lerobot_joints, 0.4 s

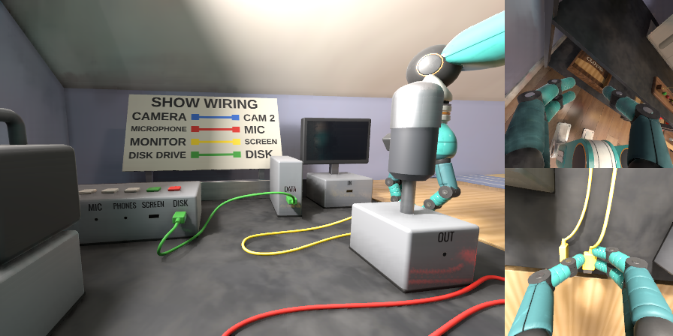R joints 133 107 -117 109 100 -71 26, 444 -445 817, 2 0 -100, 100 -2 2, 10, tips 0 -14 144, 12 12 145, -12 15 146. L joints -24 27 -16 127 -6 -25 147, 237 236 547, 68 -18 -71, 23 -87 44, 40, tips 0 29 145, 12 -28 146, -12 -28 146. Torso joints 354. Base. Camera 178 -32 937, 93 -35 -12, -35 -94 0
{"right_j1.pos": 133.3, "right_j2.pos": 107.1, "right_j3.pos": -116.8, "right_j4.pos": 109.4, "right_j5.pos": 99.7, "right_j6.pos": -71.3, "right_j7.pos": 25.8, "right_grip.pos": 8, "right_thumb_x.pos": 0.0, "right_thumb_y.pos": -13.9, "right_thumb_z.pos": 143.6, "right_index_x.pos": 11.5, "right_index_y.pos": 12.2, "right_index_z.pos": 145.1, "right_middle_x.pos": -11.5, "right_middle_y.pos": 15.2, "right_middle_z.pos": 146.2, "left_j1.pos": -23.9, "left_j2.pos": 27.2, "left_j3.pos": -15.9, "left_j4.pos": 126.7, "left_j5.pos": -6.2, "left_j6.pos": -24.5, "left_j7.pos": 147.2, "left_grip.pos": 32, "left_thumb_x.pos": 0.0, "left_thumb_y.pos": 29.3, "left_thumb_z.pos": 145.3, "left_index_x.pos": 11.5, "left_index_y.pos": -27.7, "left_index_z.pos": 146.3, "left_middle_x.pos": -11.5, "left_middle_y.pos": -28.0, "left_middle_z.pos": 146.5, "t1.pos": 354.0, "forward.pos": 0.0, "left.pos": 0.0, "turn_left.pos": 0.0}

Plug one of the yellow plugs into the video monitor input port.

{"right_j1.pos": 132.5, "right_j2.pos": 104.7, "right_j3.pos": -113.6, "right_j4.pos": 107.7, "right_j5.pos": 100.6, "right_j6.pos": -72.4, "right_j7.pos": 4.5, "right_grip.pos": 0, "right_thumb_x.pos": 0.0, "right_thumb_y.pos": 5.2, "right_thumb_z.pos": 134.6, "right_index_x.pos": 11.5, "right_index_y.pos": -2.0, "right_index_z.pos": 139.0, "right_middle_x.pos": -11.5, "right_middle_y.pos": -4.0, "right_middle_z.pos": 138.0, "left_j1.pos": -23.9, "left_j2.pos": 27.2, "left_j3.pos": -15.9, "left_j4.pos": 126.7, "left_j5.pos": -6.2, "left_j6.pos": -24.5, "left_j7.pos": 147.2, "left_grip.pos": 32, "left_thumb_x.pos": 0.0, "left_thumb_y.pos": 29.2, "left_thumb_z.pos": 144.8, "left_index_x.pos": 11.5, "left_index_y.pos": -27.5, "left_index_z.pos": 146.4, "left_middle_x.pos": -11.5, "left_middle_y.pos": -27.9, "left_middle_z.pos": 146.9, "t1.pos": 354.0, "forward.pos": 0.0, "left.pos": 0.0, "turn_left.pos": 0.0}
